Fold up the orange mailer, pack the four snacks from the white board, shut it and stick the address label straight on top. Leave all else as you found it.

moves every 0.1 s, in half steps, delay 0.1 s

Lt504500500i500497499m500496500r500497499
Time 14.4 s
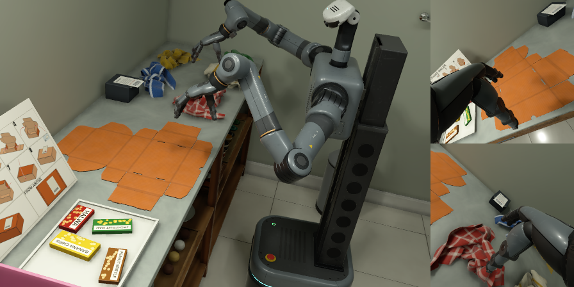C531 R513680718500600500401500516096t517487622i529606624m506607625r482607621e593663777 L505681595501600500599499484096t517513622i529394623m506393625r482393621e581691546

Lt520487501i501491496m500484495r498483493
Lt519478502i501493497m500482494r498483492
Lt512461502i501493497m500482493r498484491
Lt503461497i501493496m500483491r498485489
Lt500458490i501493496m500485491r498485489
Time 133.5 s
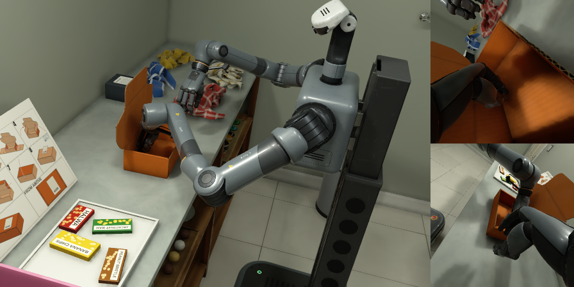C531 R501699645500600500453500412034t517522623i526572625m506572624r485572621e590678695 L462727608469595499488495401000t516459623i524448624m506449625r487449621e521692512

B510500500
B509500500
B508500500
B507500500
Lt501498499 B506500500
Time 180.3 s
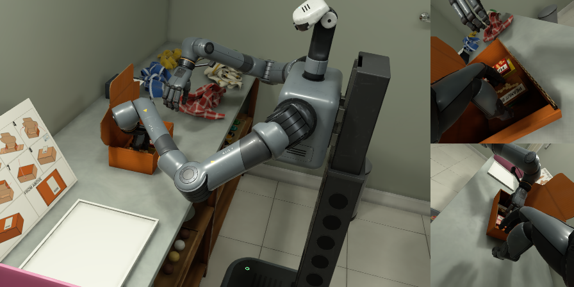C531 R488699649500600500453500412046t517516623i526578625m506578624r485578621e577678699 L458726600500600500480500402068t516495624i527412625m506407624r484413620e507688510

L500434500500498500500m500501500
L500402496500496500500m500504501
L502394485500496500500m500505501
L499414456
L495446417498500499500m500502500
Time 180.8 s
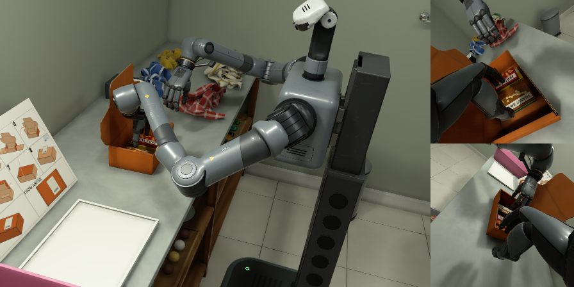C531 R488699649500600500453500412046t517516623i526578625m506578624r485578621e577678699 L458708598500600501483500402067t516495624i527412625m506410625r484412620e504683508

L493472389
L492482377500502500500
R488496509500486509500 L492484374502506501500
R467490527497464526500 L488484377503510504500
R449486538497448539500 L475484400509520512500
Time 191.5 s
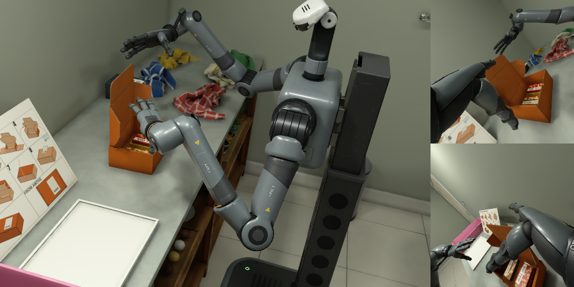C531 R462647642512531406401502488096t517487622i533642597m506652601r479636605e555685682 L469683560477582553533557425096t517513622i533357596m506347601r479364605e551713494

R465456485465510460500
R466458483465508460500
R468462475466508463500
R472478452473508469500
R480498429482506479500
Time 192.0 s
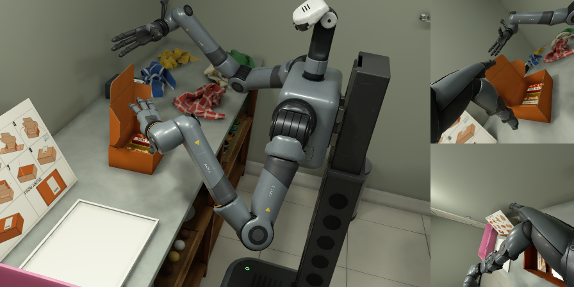C531 R452635636510495401407535489096t517487622i533642597m506652601r479636605e548680679 L469683560477582552533557425096t517513622i533357596m506347601r479364605e551713494

R491518417490502490500
R501528420
R517532441
R535536462502500505500
R558532477503500515500
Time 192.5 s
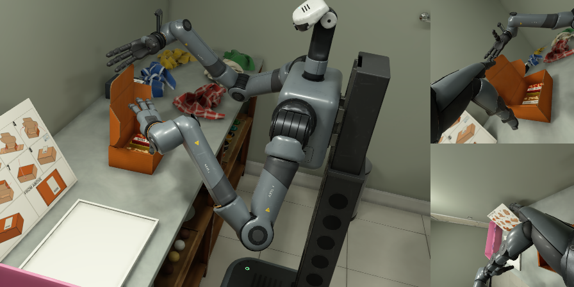C531 R453640617508488401409540488096t517487622i533642597m506652601r479636605e547687673 L469683560477582553533557425096t517513622i533357596m506347601r479364605e551713494

R574528482505500528500
R577534485508500539500
R570544486508498548500
R560554487509498550500
R551564490509498550500
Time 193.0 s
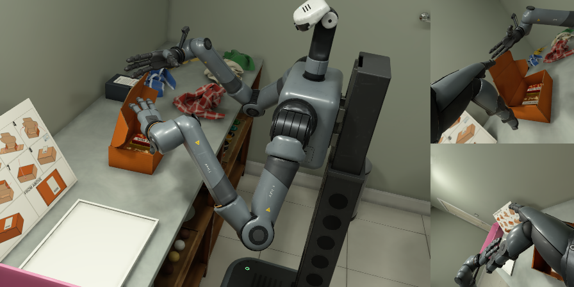C531 R472649612509498400401507491096t517487622i533642597m506652601r479636606e563702672 L470683560477582553533558425096t517513622i533357596m506347601r479364605e551713494

R546574491509496550500
R538584493506496547500 L496500500500498496500
R524592497505498537500r500501499 L488496500504490480500
R513594498503498527500 L484492500507482463500
R495590502500496516500 L484488500508478456500
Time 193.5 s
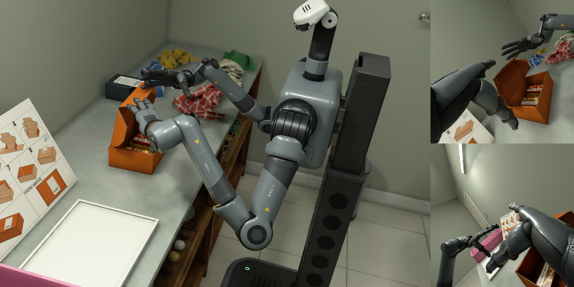C531 R483669610507512401407465489096t517487622i533642597m506652601r479636605e580715664 L469682560483583553542555428096t517513622i533357596m506347601r479364605e550713493

R481580514498496508500 L487488499509478455500
R494544556499498502500r500499501 L487490499509478455500
R515508602r500499501 L484490500509478455500
R528490627r500499501 L487488502509478455500
R531484629 L487488502509478455500
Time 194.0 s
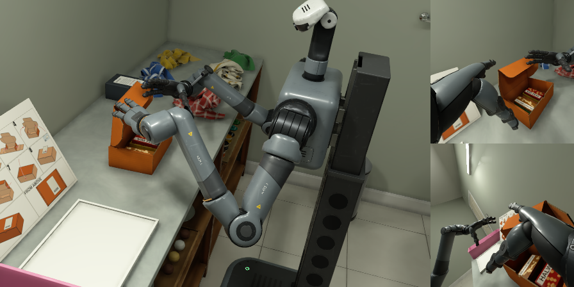C531 R484680624508513401410459488096t517487622i533642597m506652601r479635606e584717662 L466679560506580559576535445096t517513622i533357596m506347601r479364605e543710493

R525482621500502488500r500501499 L487488499508478456500
R518484608501506478500r500502498 L486490497508478456500e476492507
R506484581503510465500 L488490498509476455500
R495486550506512455500 L489490499511476456500
R489486533506514451500r500500501 L488490498508478456500
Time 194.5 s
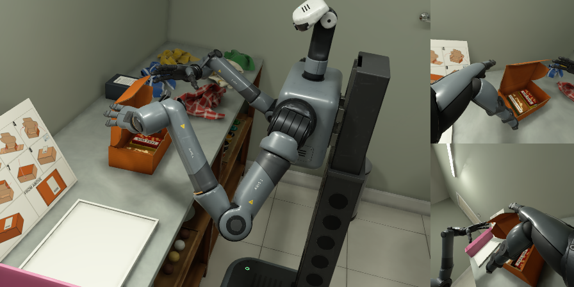C531 R488676651504513401403478493096t517487622i533642597m506652601r479636605e589711675 L463676560524568569594502465096t517513622i533357596m506347601r479364605e536707494

R484488525505516450500r500499501 L486492497508478456500
R480490519506516451500 L486492501509476455500
R480490516507516449500 L486492504509476455500
R475490512507518449500 L486492504508476456500
R468490505508520452500 L484494505506476455500
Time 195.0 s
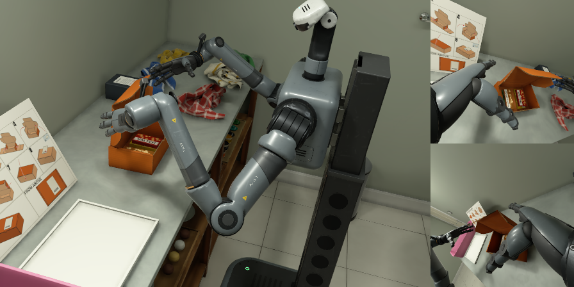C531 R483674657498518402403525507096t517487622i533642597m506652601r479635606e590699688 L459673561533549580592464485096t517513622i533357596m506347601r479364605e530704495

R458492493510520453500 L481494510504476456500
R448494483510522453500e445450520 L475496516503474458500
R441496474512524454500 L466500529499474465500
R437496470513524455500 L459504541493474471500
R435494469513526455500 L454506550488476477500
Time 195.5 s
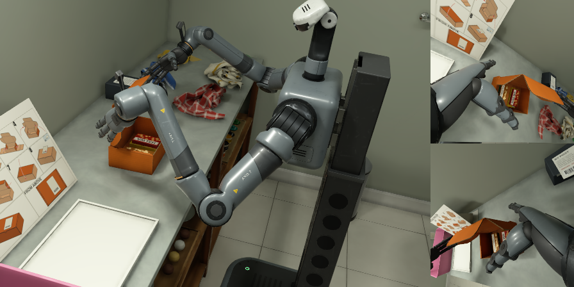C531 R469672653490530405427562528096t517487622i533642597m506652601r479635606e577685696 L452671566528536589573432504096t517513622i533357596m506347601r479364605e522699498

R439494471513524459500 L457506549487480482500
R463496480509516475500 L474504531492486489500
R489498491
hold
L504496500
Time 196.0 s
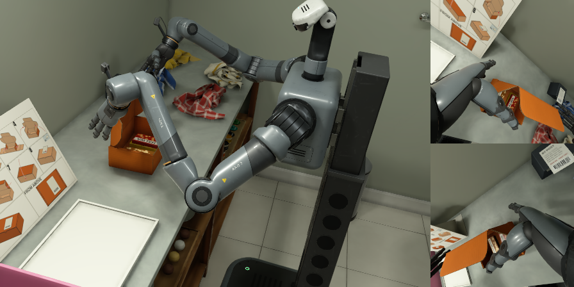C531 R459672648486540409449575541096t517487622i533642597m506652601r479635606e561674693 L444673574521539589563425518096t517513622i533357596m506347601r479364605e514693503

hold
hold
R497502501 L498502499
L498500499
hold
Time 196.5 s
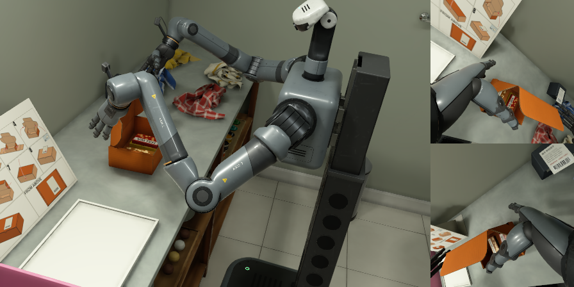C531 R459672648485540409448575541096t517487622i533642597m506652601r479635606e561674693 L444673574521539589564425518096t517513622i533357596m506347601r479364605e514693503

L500500500
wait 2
R484504471501510494500 L496502532497490494500
R469506444501522489500 L495504563494478490500
R470502431500534491500 L500502575496464491500
R479500431500544496500 L509498571498456495500
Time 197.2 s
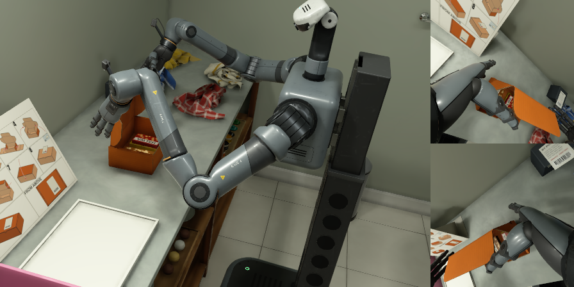C531 R455673642480541411455577545096t517487622i533642597m506653601r479635606e557674691 L443673581516541590559423525096t517513622i533357596m506347601r479364605e511692507

R484502434499542497500 L511502568499460497500
R481514444498532495500 L503512561500470496500
R475534459497518489500 L493532546500482488500
R476548473495508488500r500496503 L488548530500492488500r500503502
R497550480500502504500r501493506 L505548516502498505500r501505505
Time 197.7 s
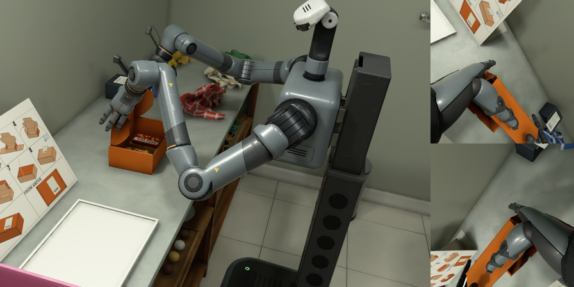C531 R449676627457543421476579556096t517487622i533642597m506653601r479638603e550675685 L443676597490543590544421542096t517513622i533357596m506347601r479362604e509694516

R522542480506500526500r501490509 L531540506504500525500r501508507
R545536481509500542500r501489509 L550534500507500541500r501510508
R552536481510498549500t499502500r501489509 L555532496509500550500t499503499r501511508
R550538480512496552500t498504501e592562516 L553534495509500553500t498504498r501510507
R545540481512498552500t497503501r501495504e591562505 L548536497509500553500r501506505
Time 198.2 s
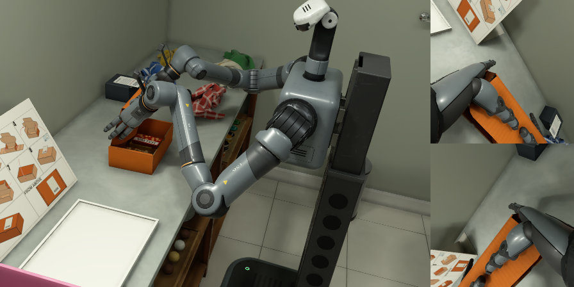C531 R455686624446537425459567562096t518485621i533642597m506653601r479633608e563686687 L450687598479537590562433542096t517514621i533357596m506347601r479367607e523705508

R542542482514498553500t495501500r500500499 L544536495509500553500t500499500r500502502
R539540483513498551500t494503500r499505495 L541534495509502550500t501497501r500498499
R526528487508498532500 L528522499508502532500t501496502r499494495
R508514493502498513500t501503502m500499502r500503498 L511508501505502512500r499493493
R498506499t504502502m500497505r500501500 Lr499495494
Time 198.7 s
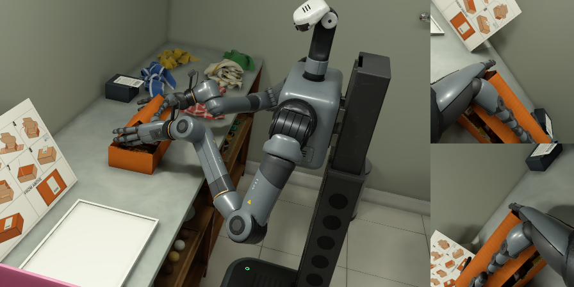C531 R465693620434520428437537568096t515486621i533642597m506654599r479636605e583701685 L461694597466520592584464539096t516514621i533357596m506347601r479364606e547715499

Rt505501501m500495507r500499502 Lr500500499
R498504499m500492509r500496504 Lr501506505
Rt500502501m500493508r501494505 Lr501508507
Rt497503501m500497504
hold
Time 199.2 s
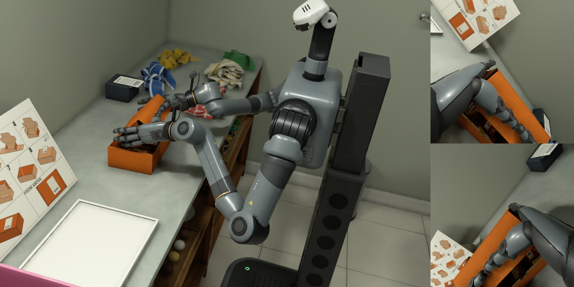C531 R465693620433519428436536568096t521485621i533643597m506653602r479637605e584702684 L461694597466519592585464539096t517513622i533357596m506347601r479361601e548715499

Lt500502499
Rm500502498r500499500 Lt500501500
Rm500505493 L505496478501502503500t500500501
Rm500505493 L515492444502502505500e534482446
Rt498503501m500505493r500497502 L508480431498512499500
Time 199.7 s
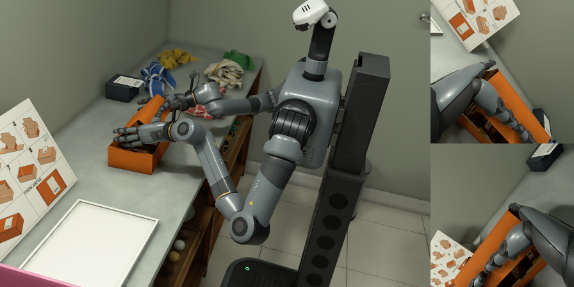C531 R465693620434519428436536568096t519485621i533643597m506655599r479637604e584702684 L461694595467519592585465538096t517513622i533357596m506347601r479363604e549714497

Rm500499500r500496504 L493462446494528490500r500501501
Rm500497505r501494506 L481452469489540483500
L476452482488544480500
L474452486489542478500
L473450483487540479500e434408482
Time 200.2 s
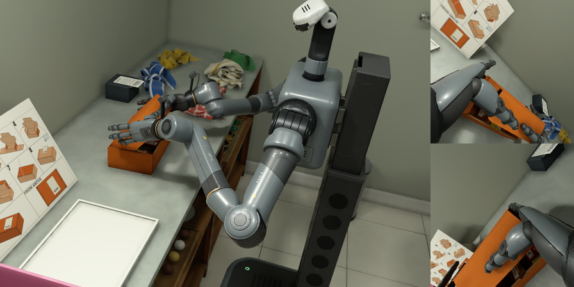C531 R465694620434519427436536568096t519486622i533643597m506655599r479635606e584702684 L460685583494526596589457517096t517513622i533357596m506347601r479366606e540692475

L474450486487542479500e434440512
L478452499487546479500e425456532
L481456517488550480500
L498474554488548484500
L514492590489544491500
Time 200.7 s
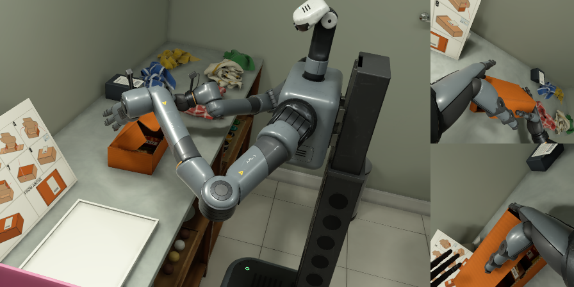C531 R465694620434519428436536568096t519486622i533643597m506655599r479635607e584702684 L455672582538532587579440488096t517513622i533357596m506347601r479366606e520675478

L522502608489540494500
L523508611491536495500
L527512604493534496500
R503500504 L531516588494530499500
R520496525501498503500e537506502 L538524551496518500500
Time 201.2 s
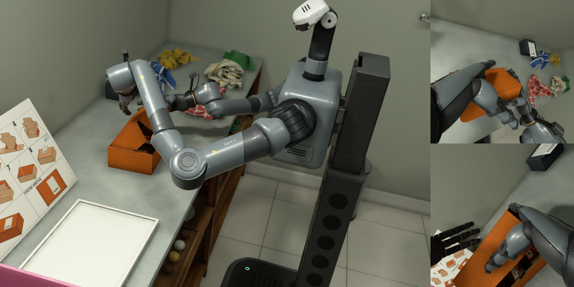C531 R465694620434519428436536568096t519486621i533643597m506655599r479634607e584702684 L462673608569535563566433465096t517513622i533357596m506347601r479366606e501672504

R539490549e565498515 L539528512
R544488549499490490500m500498503r500503496e551456549 L528518495
R535490535495482477500e524416573 Lr500501501
R518506521493482467500t499501500m500498502r500504497
R503516511493488471500m500500499
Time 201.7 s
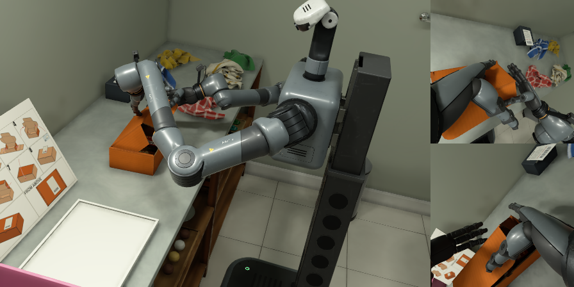C531 R474692629441523423434542563096t518488622i533643597m506654601r479634606e594694693 L470677614574537557563433461096t517513622i533357596m506347601r479366606e501674507

R500510504497494485500m500500499r500500501
Rt499501501
Rt498502501m500500501
hold
L500500500500500500500
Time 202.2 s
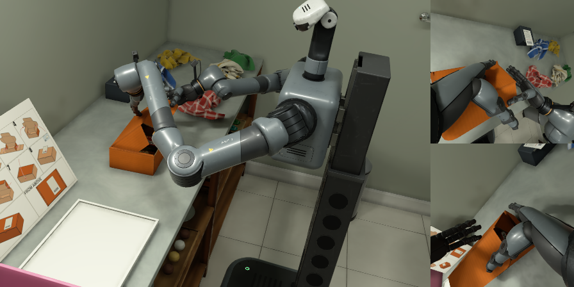C531 R475694630449528419437552557096t517488622i533643597m506654601r479636606e592686698 L469678614574536557563433461096t517513622i533357596m506347601r479366606e501674507

R501502503499500497500t498501500m500499500 L500500500
R501504503498498495500t498501500m500501499 L500500500499500497500
Rm500502497
R500502500501500498500t498501500
R500500500
